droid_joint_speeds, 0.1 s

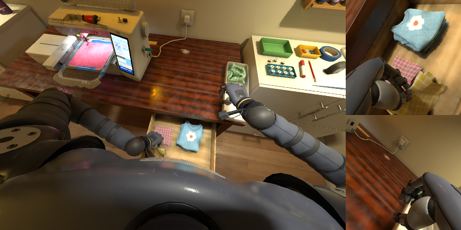R joints 22 58 -50 136 5 -58 59, 464 -161 327, 37 11 -92, 88 27 39, 22, tips 15 28 125, 21 66 125, 4 66 125, -13 66 122, -28 68 109. L joints 50 45 -124 133 -4 -70 87, 210 124 129, -17 10 -98, -85 49 20, 1, tips 16 -38 125, 21 -54 125, 4 -53 124, -13 -55 121, -28 -58 110. Torso joints 658. Base. Camera 109 11 802, 41 8 -91, 19 -98 0

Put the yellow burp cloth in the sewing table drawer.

[0.01, 0.00, 0.00, 0.00, 0.01, 0.00, 0.00, 0.77, 0.000, 0.000, 0.000, 0.000, 0.000, 0.000, 0.000, 0.000, 0.000, 0.000, 0.000, 0.000, 0.000, 0.000, 0.000, 0.16, -0.06, 0.08, -0.23, 0.25, 0.24, -0.06, 1.00, 0.000, 0.000, 0.000, 0.000, 0.000, 0.000, 0.000, 0.000, 0.000, 0.000, 0.000, 0.000, 0.000, 0.000, 0.000, -0.002, 0.000, 0.000, 0.00]
